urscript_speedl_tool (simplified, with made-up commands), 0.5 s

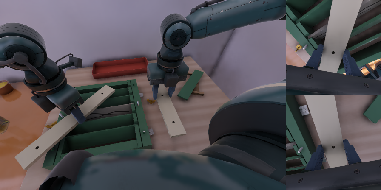R 70 309 285, -1 100 0, 98 1 19, 45. L -203 300 194, 0 100 0, 84 0 -54, 45. Base. Head -28 48. Camera 398, 0 74 67, 100 0 0

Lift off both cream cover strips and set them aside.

right: speedl(in_tool([-0.001, 0.043, 0.106, 0.00, 0.01, 0.00]), a=5)
right: rq_move(173)
left: speedl(in_tool([0.035, 0.123, 0.015, 0.00, -0.01, 1.36]), a=5)
left: rq_move(173)
set_base([0.000, 0.000, 0.000])
set_head([0.00, 0.00])
